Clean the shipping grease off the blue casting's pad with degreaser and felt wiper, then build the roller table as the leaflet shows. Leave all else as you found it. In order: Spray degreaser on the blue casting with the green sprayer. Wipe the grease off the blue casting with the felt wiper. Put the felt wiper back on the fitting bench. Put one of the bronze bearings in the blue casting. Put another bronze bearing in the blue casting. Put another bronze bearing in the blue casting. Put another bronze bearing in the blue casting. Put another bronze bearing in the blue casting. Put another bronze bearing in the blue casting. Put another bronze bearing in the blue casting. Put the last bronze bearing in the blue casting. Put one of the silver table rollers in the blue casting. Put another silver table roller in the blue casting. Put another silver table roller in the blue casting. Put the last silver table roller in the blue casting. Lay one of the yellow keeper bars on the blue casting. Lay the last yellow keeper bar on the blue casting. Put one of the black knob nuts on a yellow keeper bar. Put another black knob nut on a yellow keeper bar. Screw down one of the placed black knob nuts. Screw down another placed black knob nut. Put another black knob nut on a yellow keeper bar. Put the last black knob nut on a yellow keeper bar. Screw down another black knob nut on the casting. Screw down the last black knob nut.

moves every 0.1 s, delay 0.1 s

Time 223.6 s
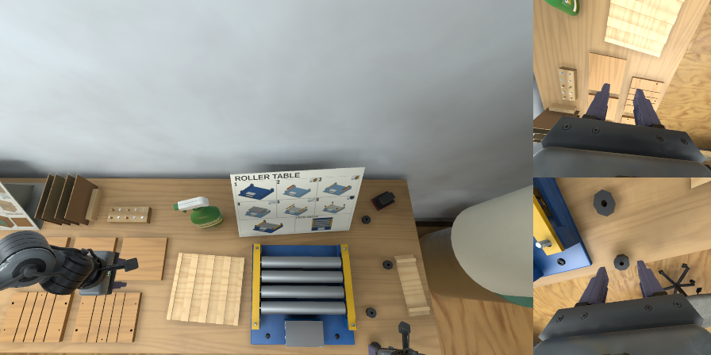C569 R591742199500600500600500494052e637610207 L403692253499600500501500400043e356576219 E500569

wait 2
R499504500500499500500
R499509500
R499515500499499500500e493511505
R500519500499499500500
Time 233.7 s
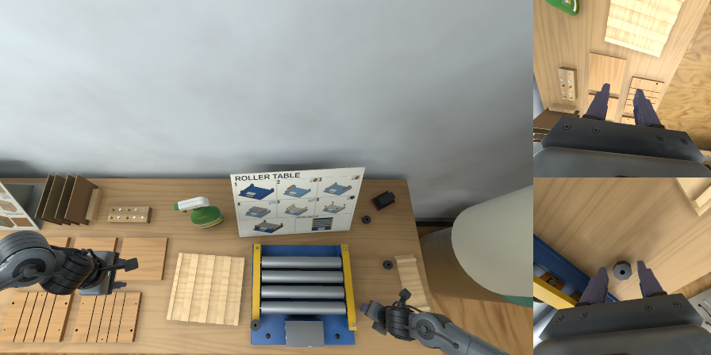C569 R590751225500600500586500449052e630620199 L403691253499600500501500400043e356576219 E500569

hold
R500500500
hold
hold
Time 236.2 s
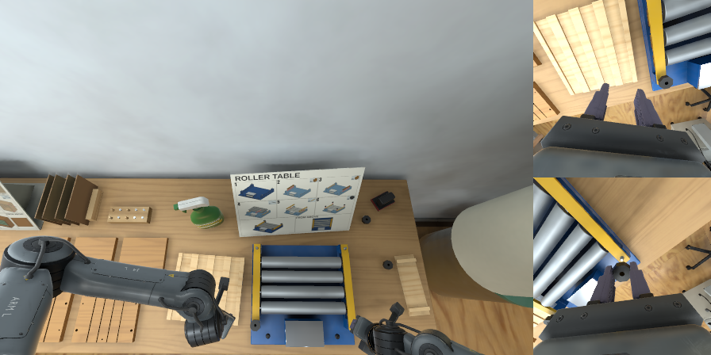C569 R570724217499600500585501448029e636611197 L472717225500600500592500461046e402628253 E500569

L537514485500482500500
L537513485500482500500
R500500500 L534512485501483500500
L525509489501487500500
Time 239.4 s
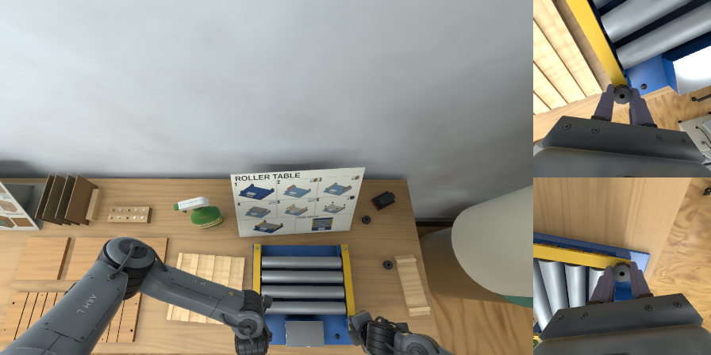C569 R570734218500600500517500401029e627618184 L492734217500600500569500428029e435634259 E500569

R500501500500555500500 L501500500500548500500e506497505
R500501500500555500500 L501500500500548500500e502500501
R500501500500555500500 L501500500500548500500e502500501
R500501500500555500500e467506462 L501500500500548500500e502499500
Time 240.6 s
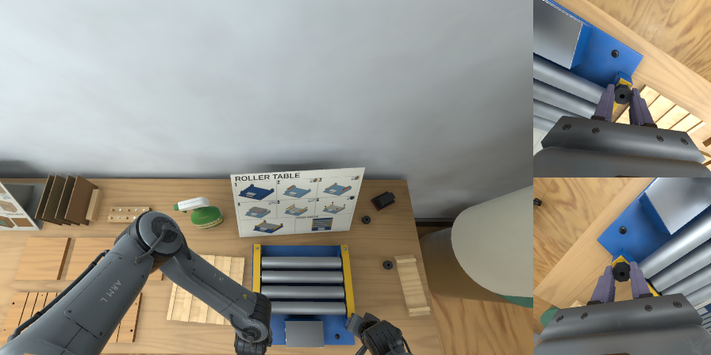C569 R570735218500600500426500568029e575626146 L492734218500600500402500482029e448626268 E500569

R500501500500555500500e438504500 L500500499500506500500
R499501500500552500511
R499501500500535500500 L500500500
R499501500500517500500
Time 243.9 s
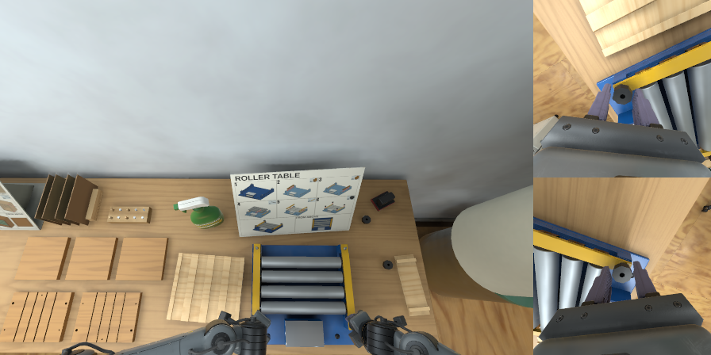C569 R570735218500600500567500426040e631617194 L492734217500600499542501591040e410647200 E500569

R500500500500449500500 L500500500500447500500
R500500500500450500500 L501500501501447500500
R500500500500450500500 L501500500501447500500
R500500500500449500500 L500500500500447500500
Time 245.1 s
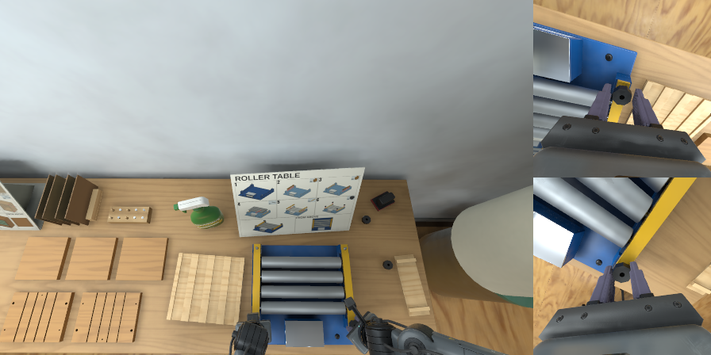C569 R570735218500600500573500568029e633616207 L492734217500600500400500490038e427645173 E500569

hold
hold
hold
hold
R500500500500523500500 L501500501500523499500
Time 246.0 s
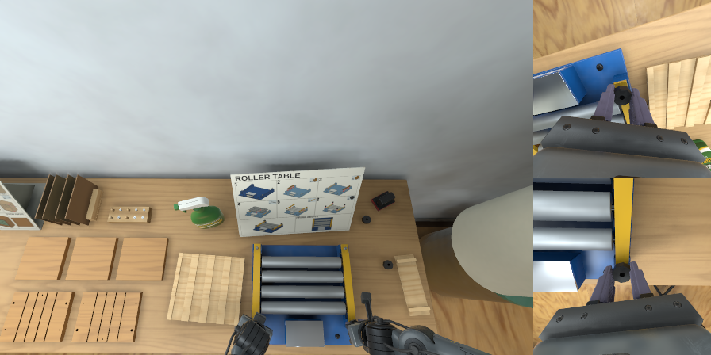C569 R570735218500600500600500500029e632617201 L492734217500600500421500561029e417647185 E500569

R500500500500554500500 L502500500500555499500
R500500500500554500500 L502500500500556500500
R500500500500553500500 L502500500500556500500
R500500500500553500500 L502500500499555500500
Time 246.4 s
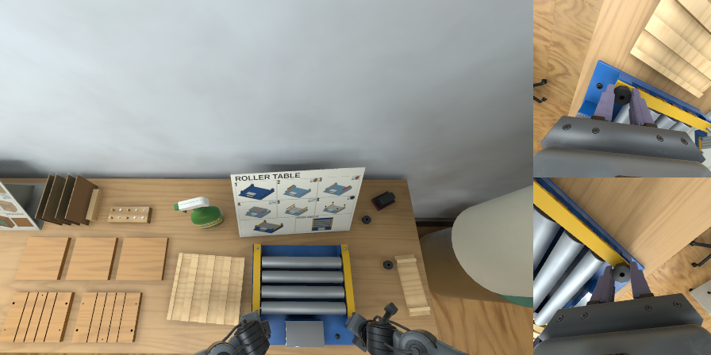C569 R570735218500600500575500434029e631617195 L492734217500600500482500598029e412647193 E500569

R500500500500554500500 L502500499499555500500
R500500500500554500500 L502500499500555500500
R500500500500554500500 L502500499500555500500
R500500500500554500500 L502500498499555500500
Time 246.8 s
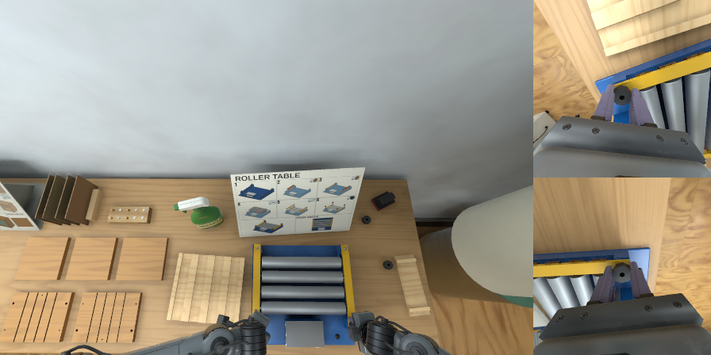C569 R570735218500600500492500400029e626619183 L492734218500600500568500573029e409647206 E500569

R500500500500553500500e481504468 L502500498499555500500
R500500500500553500500 L502500498500555500500
R500500500501554500500 L501500498500555500500
R500500500500554500500 L501500498500555500500
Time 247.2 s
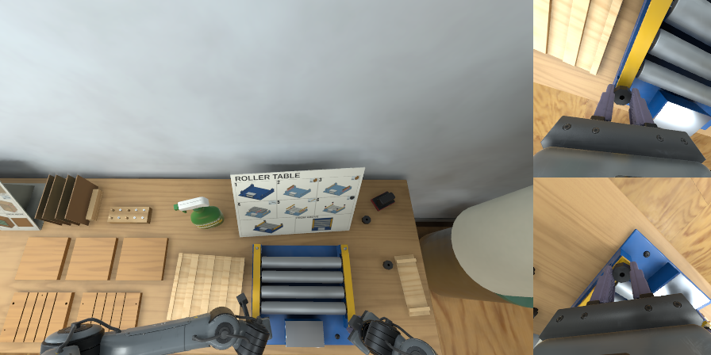C569 R570735218500600500422500438029e617621168 L492735218500600500600500499029e411647219 E500569

R500500500500553500500 L501500498500555500500
R500500500500553500500 L500500498500555500500
R500500500500553500500 L500500498500554500500
R500500500500553500500 L500500498500554500500e518492534
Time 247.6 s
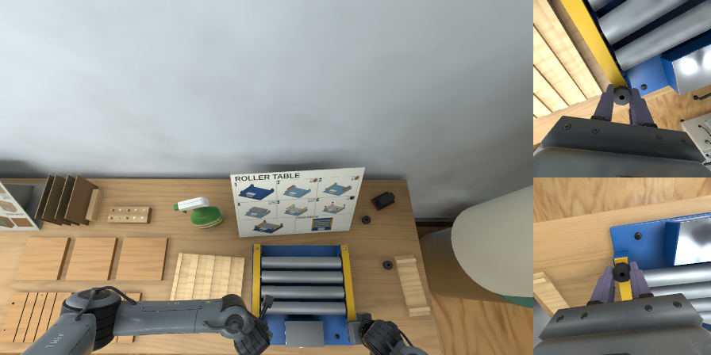C569 R570735218500600500400500505029e604623157 L493735218500600500573500432029e415645232 E500569

R500500500500553500500 L500500498500554500500
R500500500500554500500 L499500499500554500500
R500500500500553500500 L499500499500554500500
R500500500500553500500 L499500499500554500500
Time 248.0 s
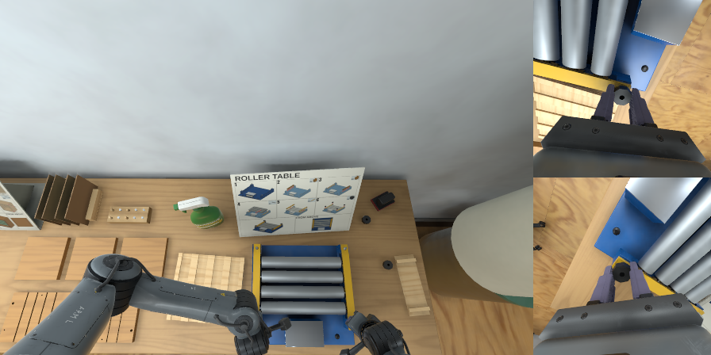C569 R570735218500600500444500583029e572626145 L493735217500600500488500401029e427639252 E500569

R500500500500550500511 L499500500500554500500e528484527
R500500500500534500500 L499500500500554500500
R499500500500516500500 L499500500500554500500
R499500500500505500500 L500500500500553500500
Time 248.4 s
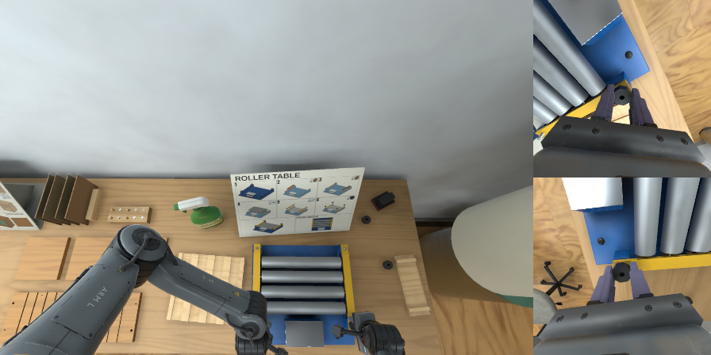C569 R570735218500600500494500600039e555627146 L493735217500600500419500442029e440631263 E500569

R499500500 L500500501500550500511
L500500501500534500500
L500500501500516500500
L501500500500505500500
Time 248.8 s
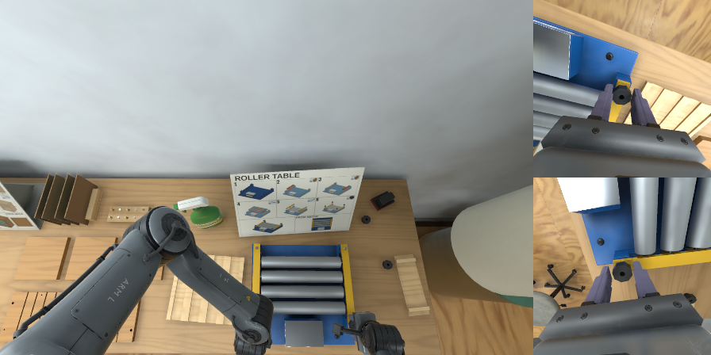C569 R570735218500600500494500600040e554627146 L492735217500600500401500490040e450625268 E500569

L502500499500501499500
hold
hold
hold
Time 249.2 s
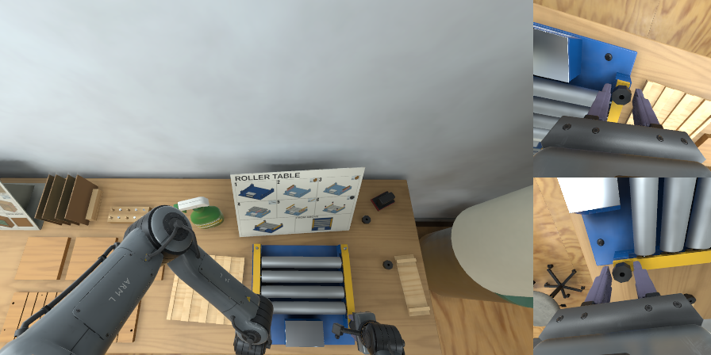C569 R570735218500600500494500600040e554627146 L492735217501600500400501492040e451625269 E500569

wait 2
R500500500500479500500e528499496 L501500500500477500500e482511493
R500500500500457500500 L501500500500454500500
R501500499500449500500 L500500499500446500500
R500500500500449500500 L500500500500446500500
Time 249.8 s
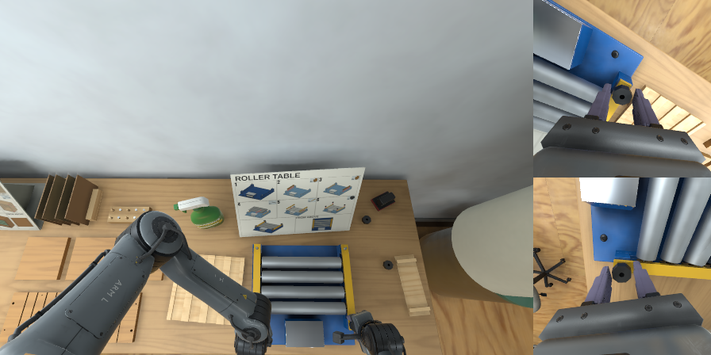C569 R570735218500600500454500589040e572626145 L493735217500600500414500450040e440631263 E500569

R500500500500450500500 L500500500500446500500
R500500500500450500500 L500500500500446500500e468519471
R499500500500450501500 L500500500500446500500
R500500500500450501500 L499501500500446500500
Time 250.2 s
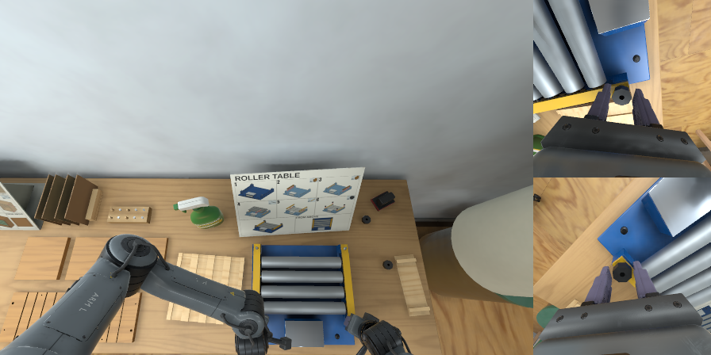C569 R570735218500600500405500531040e596624152 L492734217500600500479500402040e426639251 E500569

R500500500500450500500e548495531 L500500500501446500500
R500500500500450500500 L500500500501446500500
R500500500500450500500 L501500500500447500500
R500500500499450500500 L501500500500447500500
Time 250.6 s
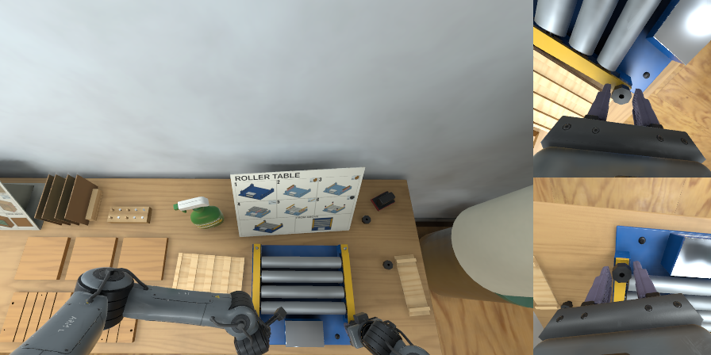C569 R570735218500600500407500464040e612622163 L492735217500600500549500413040e419643240 E500569

R500500500499450500500 L500500500500446500500
R500500500500450500500 L500500500500446500500e485504463
R500500500500450501500 L500500500501447500500
R500500500500450501500 L501500499501447500500
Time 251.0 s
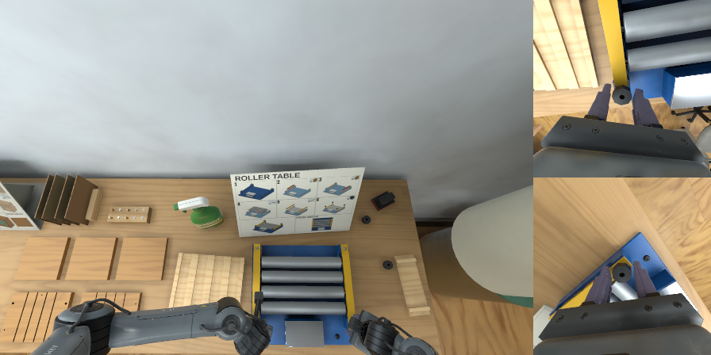C569 R570735218500600500467500405040e625619180 L492735217499600499599500488040e411647219 E500569

R500500501500450500500 L501499500501446500500
R499500500500449500500 L500499500500446500500
R500500500500449500500 L500500500500447500500
R500500500500450500500 L501500500501447500500
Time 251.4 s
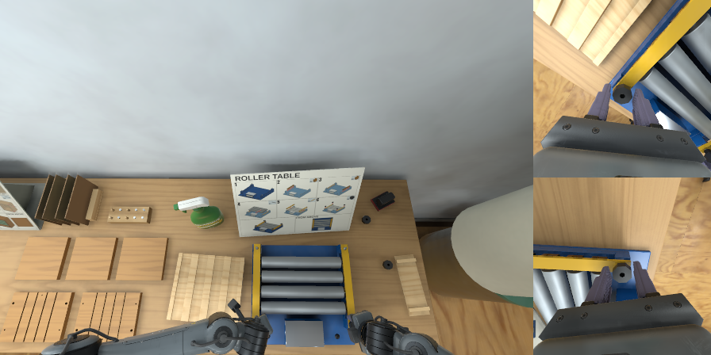C569 R570735218500600500543500410040e630618191 L492735217500600499576501565040e409647206 E500569

R500500500500450500500 L501500500501447500500
R500500500500449500500 L500500500501446500500
R500500500500449500500 L500500500500446500500
R500500500500450500500 L501500501500447500500
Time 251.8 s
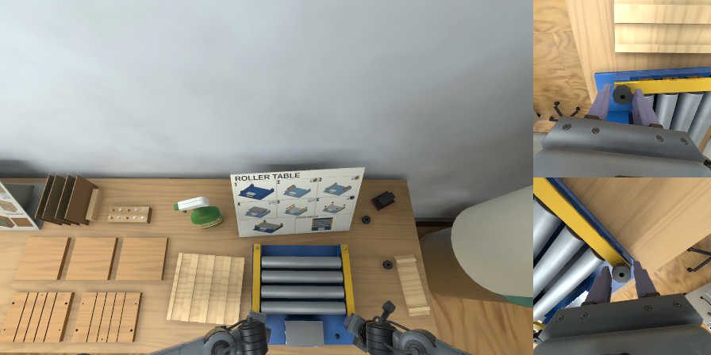C569 R570735218500600500590500457040e631617198 L492735217500600500513500599040e410647199 E500569

R500500500500450500500 L501500500501447500500
R500500500499449500500 L500500500501447500500
R499500500499449500500 L500500500500446500500
R500500500500452500480 L500500500500446500500
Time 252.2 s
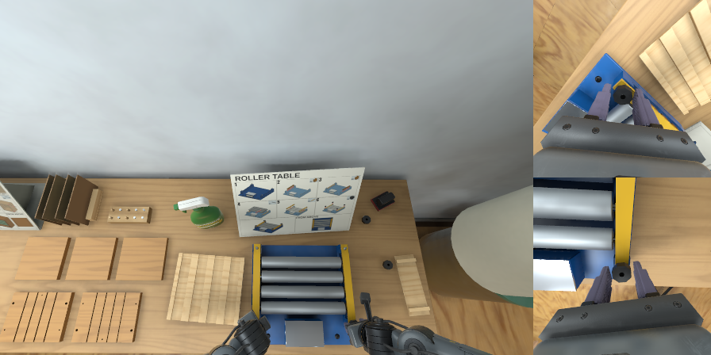C569 R570735218500600500595500532040e632617205 L492735217501600500436500577040e414647188 E500569

R501500500500468500500 L501500500500447500500e523498472
R500500500500485500500 L500500500500450501480
R500500499500494500500 L500500500500466501500
L499500500501484500500
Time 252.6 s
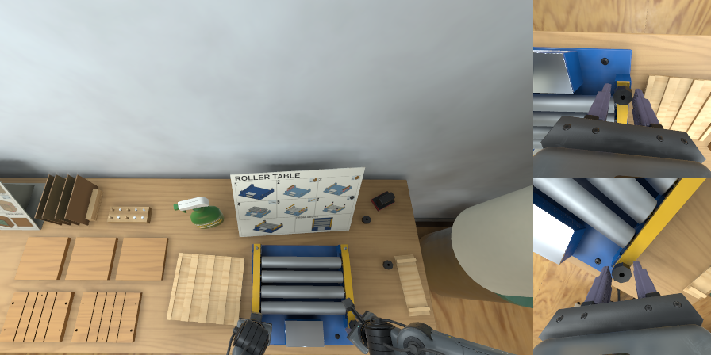C569 R570735218501600500567500574030e633616209 L493735217500600499400500500040e425646175 E500569

L499500501501495500500
hold
hold
hold
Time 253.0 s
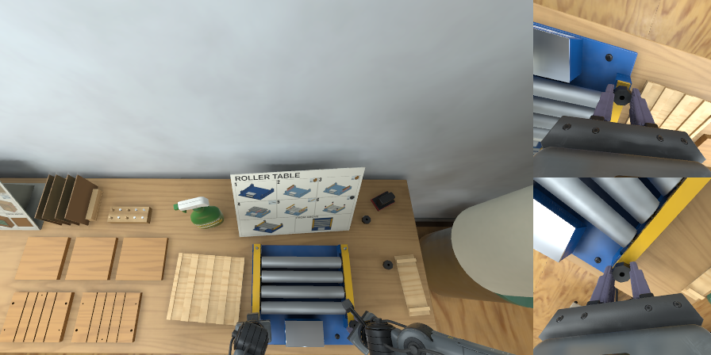C569 R570735218501600500566499575029e633616209 L492735217500600500400500492029e426645174 E500569

hold
hold
R499500500500523501500 L501500501500523500500
R499500500500545501500 L501500501500546500500
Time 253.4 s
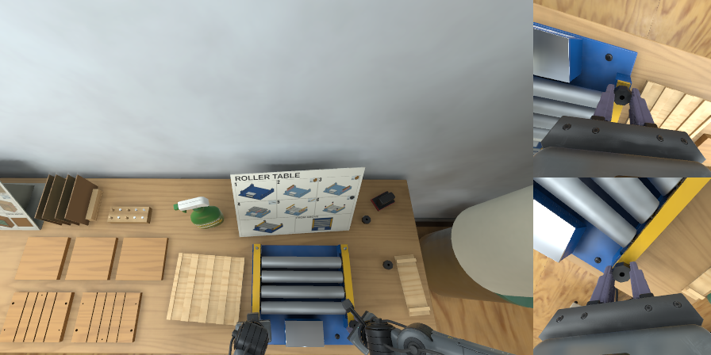C569 R570735218500600500576500565029e633616208 L492735217500600500400500506029e424646176 E500569

R499500500500552500500e498502482 L501500501500554500500
R500500500500552500500 L501500500500555500500
R500500500500553500500 L501500500500556500500
R500500500500553500500 L502500500500556500500
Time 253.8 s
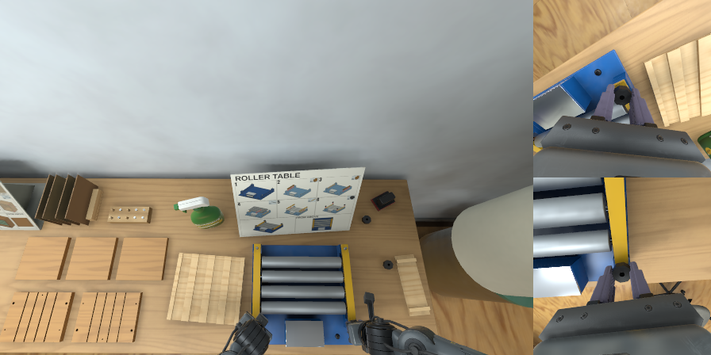C569 R570735218500600500600500501029e632617202 L492735217500600500429500570029e416647185 E500569

R500500501500553500500 L502500500500555500500
R500500500500552500500 L502500500500555499500
R500500500500552500500 L502500500500555499500
R500500500500553500500 L502500499500555500500
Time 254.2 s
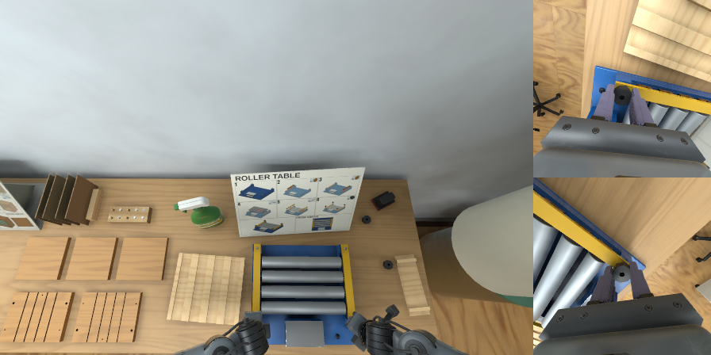C569 R570735218500600500562500422029e630618193 L492735217500600500514500599029e410647199 E500569

R501500500500553500500 L502500499500555500500
R501500500500553500500 L502500499500555500500
R501500500500553500500e487503473 L502500499500555500500
R501500500500552500500 L501500498500555500500
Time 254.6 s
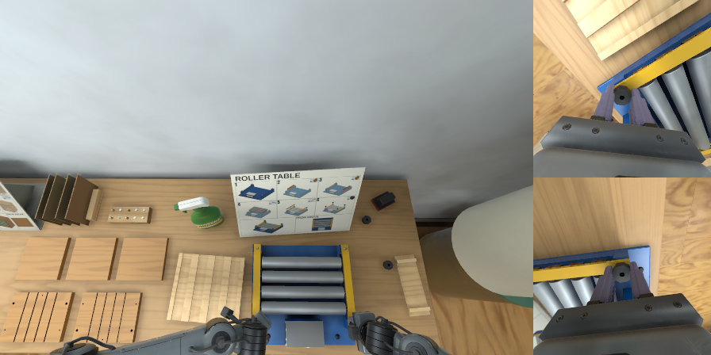C569 R570735218500600500486500401029e626619182 L492735218500600500583500556029e409647210 E500569

R501500500500552500500 L501500498500555500500
R500500500500552500500 L501500498500555500500
R500500500500553500500 L501500498500555500500e510499530
R500500499500553500500 L501500498500555500500
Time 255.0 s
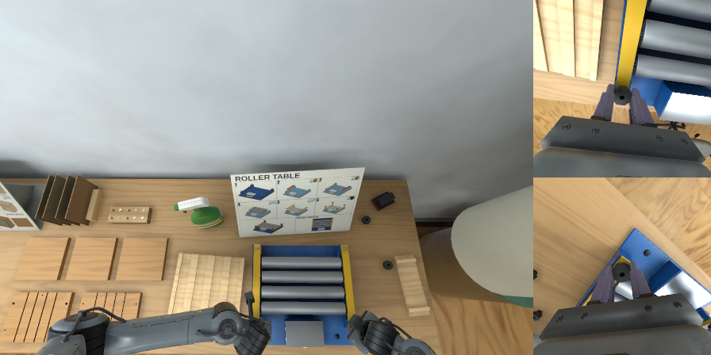C569 R570736218500600500426500433029e620621172 L492735218500600500599500486029e411647221 E500569

R500500499500552500500 L500500498500554500500
R500500499500552500500 L500500498500554500500
R500500499500552500500 L500500498500554500500
R500500499500553500500 L500500499500554500500
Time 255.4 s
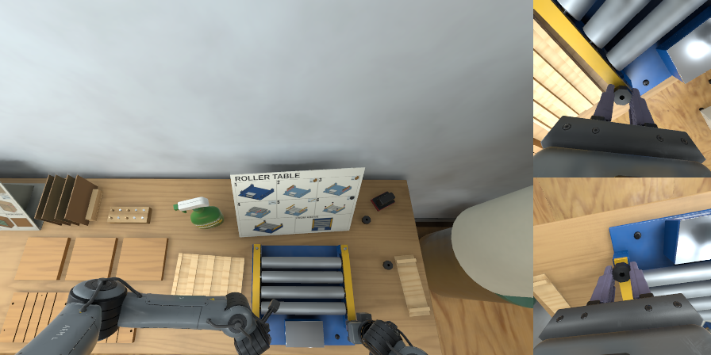C569 R570735218500600500402500518029e600623154 L493735217500600500547500412029e420643241 E500569

R500500499500553500500 L500500499500554500500e523487533
R500500499500552500500 L500500499500554500500
R500500500500551500500 L500500499500554500500
R499500500500552500500 L500500499500554500500
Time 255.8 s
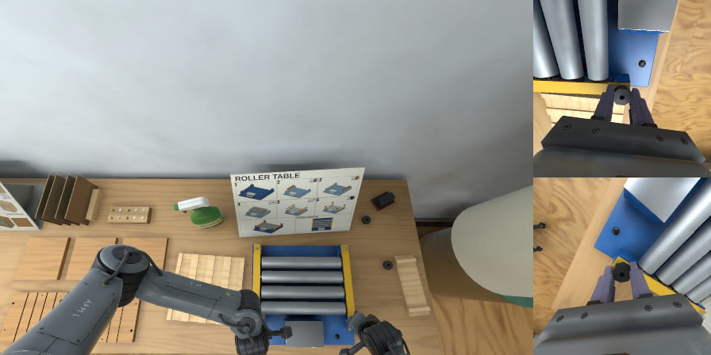C569 R570735218500600500437500577029e581625147 L493735217500600500476500403029e428639252 E500569

R499500500500552500500 L500500500500554500500
R499500500500549500511 L500500500500554500500e531482522
R499500500500533500500 L500500500500554500500
R499500500500515500500 L500500500500550500511
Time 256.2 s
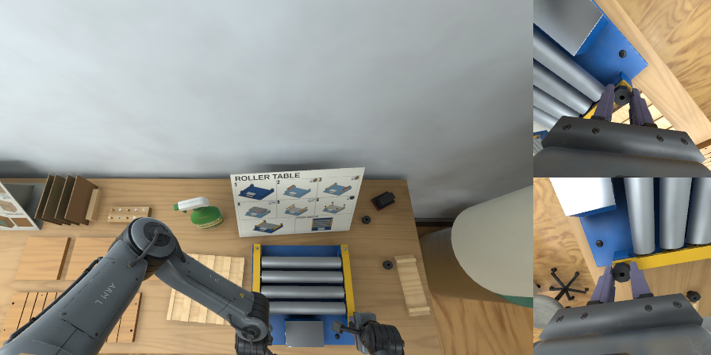C569 R570735218500600500507500600029e554627146 L493735217500600500412500452029e441630264 E500569

R499500500500505500500 L500500501500534500500
L500500501500516500500
L500500501500505500500
hold
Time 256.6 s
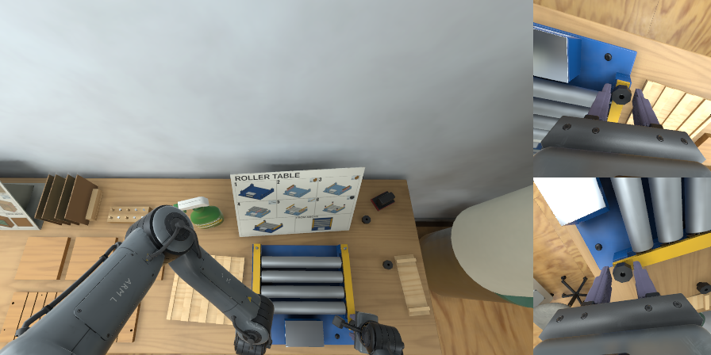C569 R570735218500600500515500599040e550627147 L492735218500600500400500494040e452624269 E500569

hold
hold
hold
R500500500500478500500e526499495 L501500499500479500500
R500500500500457500500 L501500499500457500500
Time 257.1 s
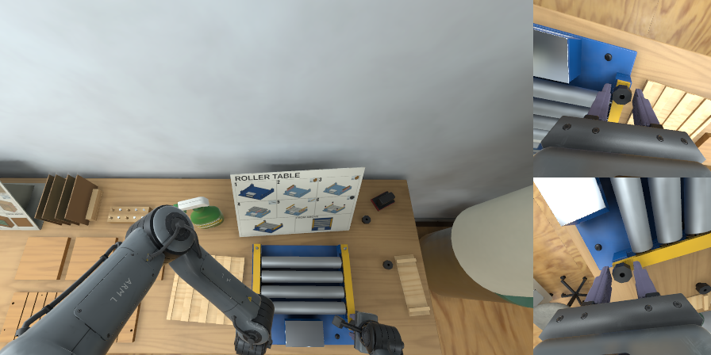C569 R570735218500600500510500599040e550627147 L492735217500600500401500490040e452624269 E500569

R502500499500450500500 L501501499500449500500e464520483
R500500500500449501500 L499500501501449500500
R499500500500449501500e560496507 L499500501501450500500
R500500500500450500500 L501500500500450500500
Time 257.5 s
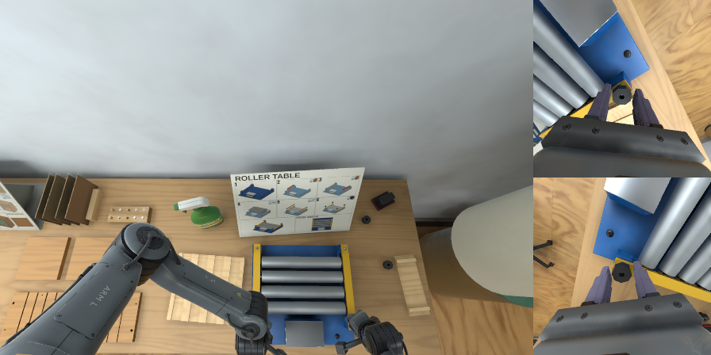C569 R570735218500600500431500572040e580625147 L492735217500600500443500418040e435634259 E500569

R501500500500450500500 L500500500500450500500
R499500500500450500500 L499500500501450500500
R499500500500450500500 L500500500501449500500e474515468
R500500500500450500500 L501500500500449499500
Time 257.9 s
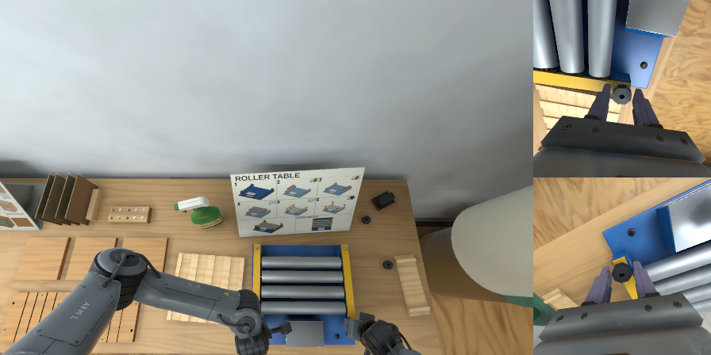C569 R570736218500600500400500503040e603623156 L493735217499600500518500402040e424641247 E500569

R500500500500450501500 L500500499500450500500
R499500500499450501500 L500500500500450500500
R501500500499450500500 L501501500500450500500
R500500500500450500500 L500500500501450500500
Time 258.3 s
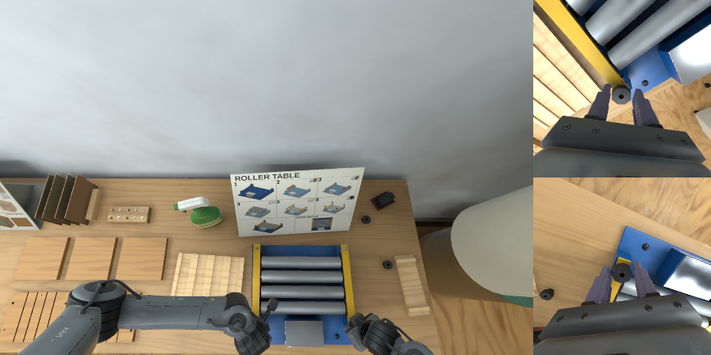C569 R570735218500600500420500440040e615621167 L493735217500600499576500435040e417645235 E500569

R500500500500450500500 L500500500501450500500
R499500500500450500500 L500500500500450500500e488504466
R500500501500450500500 L500500500500450500500
R500500500500449500500 L501500499501450500500
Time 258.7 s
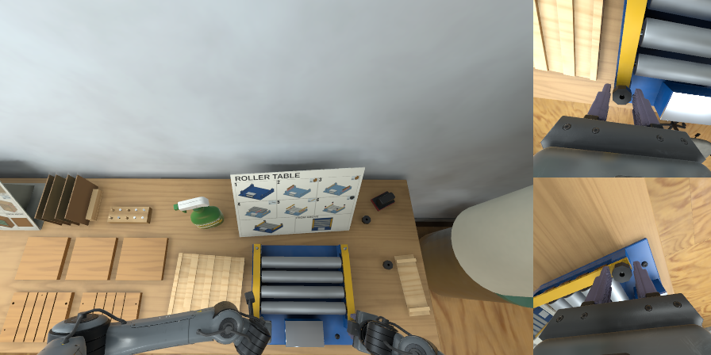C569 R570735218500600500495500400040e627619184 L492735217500600499599501516040e411647217 E500569

R500500500500449501500 L501499500501450500500
R500500500500450501500 L500499500500450500500
R500500499500450500500 L500500500500450500500
R499500500500450500500 L500500500501451500500
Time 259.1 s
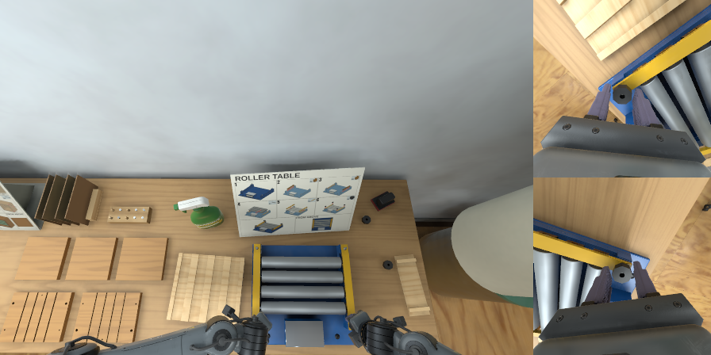C569 R570735218500600500559500419040e630618192 L492735217500600499567501575040e409647208 E500569

R500500501500449500500 L500500500501450500500
R500500500500449500500 L501500501501450500500
R500500499500450500500 L501500500500450500500
R500500500500450500500 L500500500500450500500
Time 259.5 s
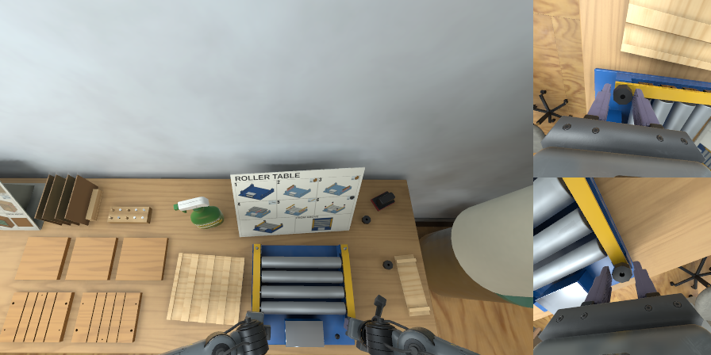C569 R570735217500600500600500493040e632617201 L493735217500600499486501599040e411647195 E500569

R500500501500449500500 L500500500500450500500
R500500500500452500480 L500500500501453500480
R500500500500468500500 L500500500501468500500
R500500500500484500500 L500500500500485500500
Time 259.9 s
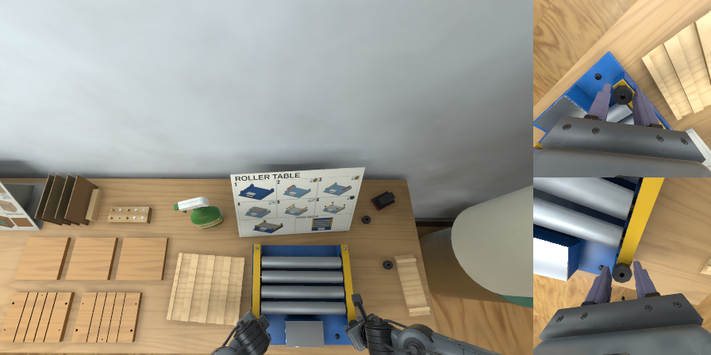C569 R570735218500600500585500553040e633617206 L493735217501600500431501572040e414647188 E500569

L500500501500495500500
R500500500500499500500
hold
hold
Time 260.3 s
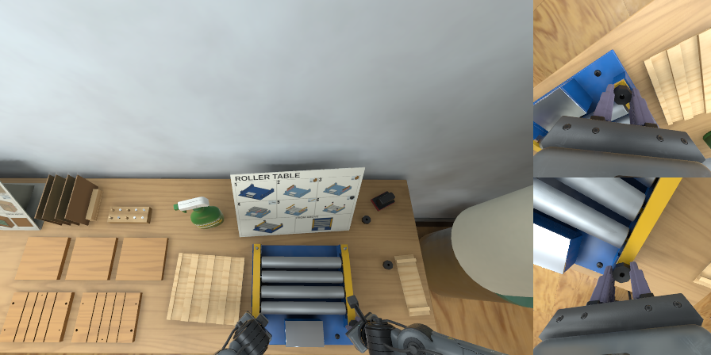C569 R570735218500600500580500560029e633616207 L492735217501600500425500566029e415647186 E500569

hold
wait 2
R500500500500523500500 L501500499500523500500
R500500500500546500500 L501500499500546500500
R500500500500553500500 L501500499500554500500
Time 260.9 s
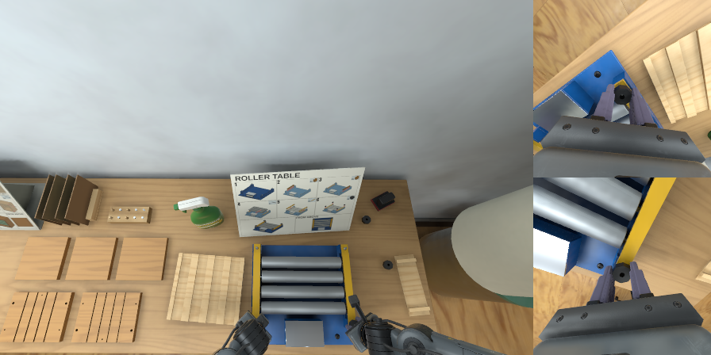C569 R570735218500600500592500539029e632617205 L492735217500600500443500582029e413647191 E500569

R500500500500553500500 L501500499500554500500
R500500500500554500500 L501500499500553500500
R500500500500554500500 L501500499500553500500
R500500500500554500500e495502479 L501500499500554500500
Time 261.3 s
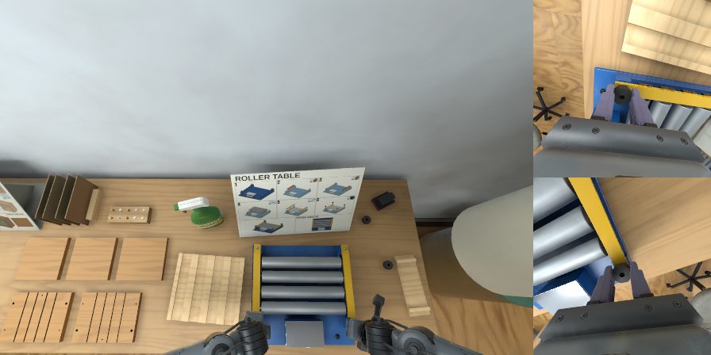C569 R570735218500600500591500459029e631618198 L492735217500600500521500598029e409647202 E500569

R500500500500554500500 L501500499500554500500e499500523
R500500500500554500500 L501500499500553500500
R500500500500554500500 L501500499500553500500
R500500500500553500500 L501500499500553500500
